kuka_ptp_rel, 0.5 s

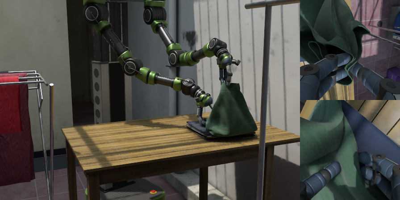R joints -34 30 48 -55 -27 -137, 698 87 873, 46 -14 -88, -83 -42 -37, 26, tips 0 -22 145, 12 21 147, -12 21 146. L joints -6 39 71 25 -51 156, 813 87 1086, 33 -20 -92, 83 -40 38, 0, tips 0 6 146, 12 -8 147, -12 -9 147. Torso joints 713. Base. Camera 1917 -1273 1328, -77 61 -18, 62 78 -1

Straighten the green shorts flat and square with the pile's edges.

R: PTP_REL {A1 0.70, A2 0.35, A3 0.16, A4 6.88, A5 -0.48, A6 -5.60}
R: GRIP(9.1)
R: SET_thumb({thumb_x 0.0, thumb_y 7.2, thumb_z 0.1})
R: SET_index({index_x 0.0, index_y -7.1, index_z 0.1})
R: SET_middle({middle_x 0.0, middle_y -7.0, middle_z 0.0})
L: PTP_REL {A1 0.04, A2 -0.04, A3 0.02, A4 0.05, A5 0.00, A6 -0.05}
